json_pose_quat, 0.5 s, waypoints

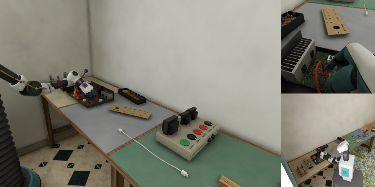R 574 -498 50, 48 -33 -82, -52 -85 4, 0, tips 16 36 124, 16 57 126, 7 45 63, -10 43 57, -22 41 52. Base. Camera -469 -1122 522, 91 22 -35, 26 -97 5
{"arm": {"position": [0.574, -0.498, 0.050], "rotation": [0.099, 0.918, -0.254, 0.286], "gripper": 0.000, "thumb": [0.016, 0.036, 0.124], "index": [0.016, 0.057, 0.126], "middle": [0.007, 0.045, 0.063], "ring": [-0.010, 0.043, 0.057], "little": [-0.022, 0.041, 0.052]}, "base": [0.000, 0.000, 0.000]}

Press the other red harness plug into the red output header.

{"arm": {"position": [0.573, -0.497, 0.039], "rotation": [0.099, 0.915, -0.251, 0.300], "thumb": [0.021, 0.074, 0.103], "index": [0.025, 0.018, 0.102], "middle": [0.006, 0.044, 0.063], "ring": [-0.010, 0.043, 0.056], "little": [-0.021, 0.042, 0.051]}}
